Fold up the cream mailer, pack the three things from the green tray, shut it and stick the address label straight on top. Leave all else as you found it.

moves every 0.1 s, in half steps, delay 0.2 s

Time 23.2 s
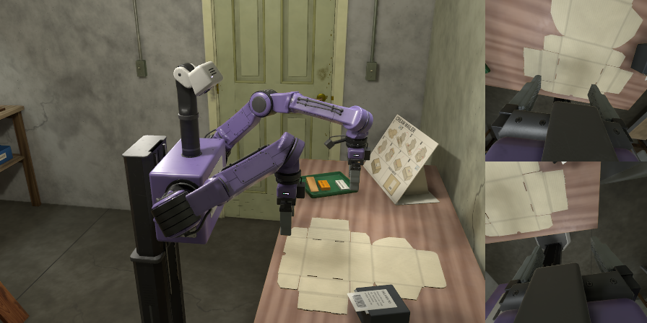C522 R528662528500600500483500401094e461626481 L589666601500600500483500401094e518607645

hold
R500494500 L500494500
R500480500e500482500 L500480500e500482500
R500462500e500462500 L500462500e500464500
R500446500e500446500 L500446500e500448500
R498442501e500442500 L499442503e500442500
R498450501e500448500 L499452503e500446500
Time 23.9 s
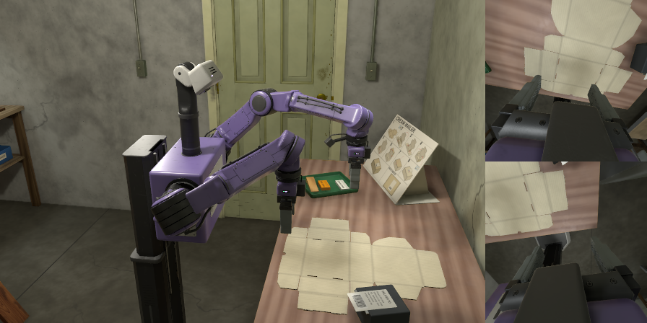C522 R528660528500600500483500401094e461624481 L589664601500600500483500401094e518605645

R500468500 L500468500e500462500
R500486500 L500486500e500480500
hold
hold
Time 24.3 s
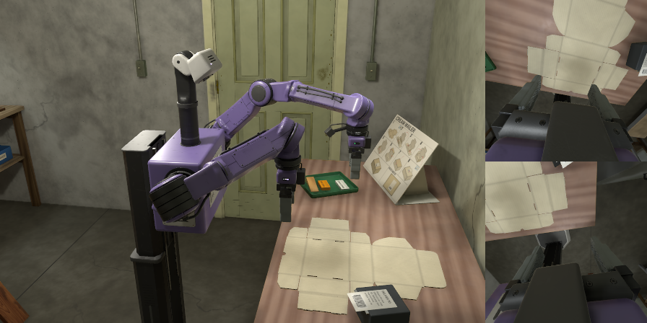C522 R528651528500600500483500401094e461616481 L589656601500600500483500401094e518597645

hold
hold
B500500497
B500500488
B500500473
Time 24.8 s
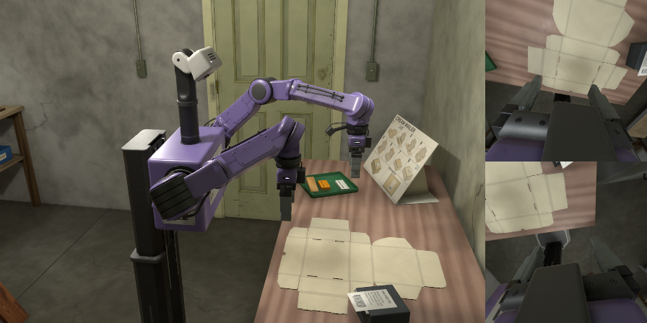C522 R528651528500600500483500401094e461615481 L589655601500600500483500401094e518596645

L498500496 B500500457
L498498494 B500500444
R496500495 L497498493 B500500434
B500500427
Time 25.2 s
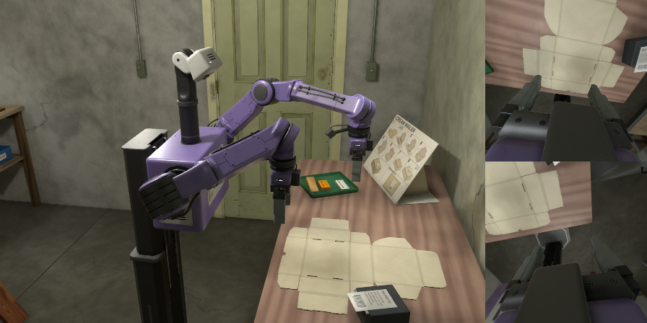C522 R523651523500600500477500403094e452615480 L588656592500600500477500403094e520596640

B500500424
B500500424
L500500500 B500500427
B500500434
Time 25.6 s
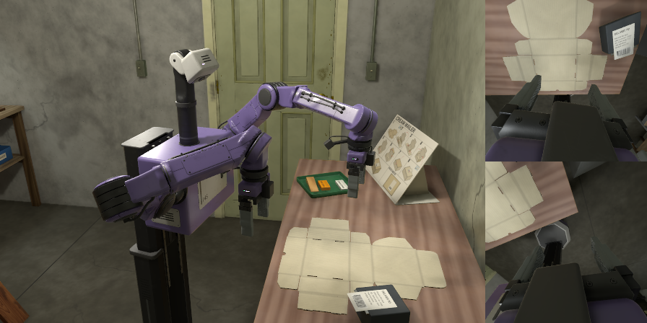C522 R503651508500600500458500409094e426615480 L582655562500600500458500409094e525596624

B500500444
B500500456
L502500504 B500500470
R503498503 L503500505 B500500486
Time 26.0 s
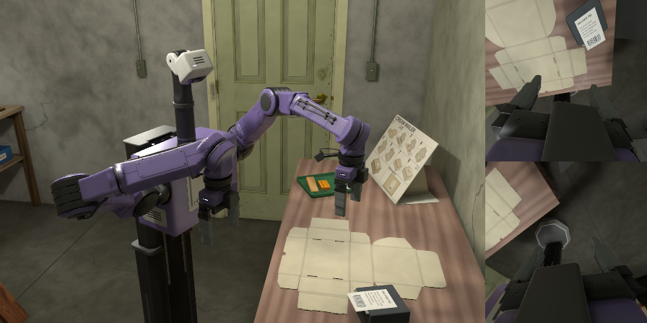C522 R482651498500600500441500419094e402615486 L570655536500600500441500419094e526596607

R506498502 B494500497
B483500501
L501498506 B468500501
R491496508 B455500500
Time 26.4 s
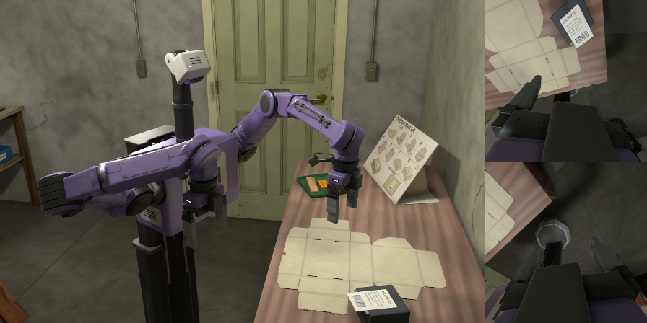C522 R476651496500600500437500423094e394615489 L565656529500600500437500423094e525596603

B444500499
B438500499
B436500499
B438500499
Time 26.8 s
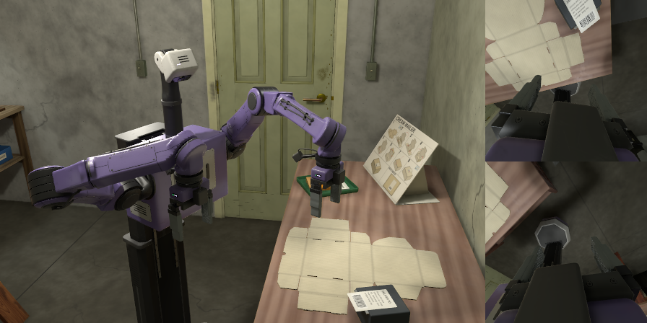C522 R463651507500600500437500423094e382615499 L553656540500600500437500423094e512596614

B444500499
B453500499
B464500499
B478500499
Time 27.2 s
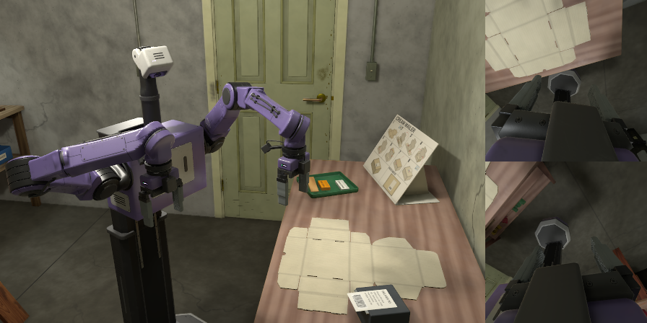C522 R443651524500600500436500423094e362615516 L532655557500600500436500423094e493596630

B492500502
B500500511
B501500526
R506500499 L504502501 B500500543
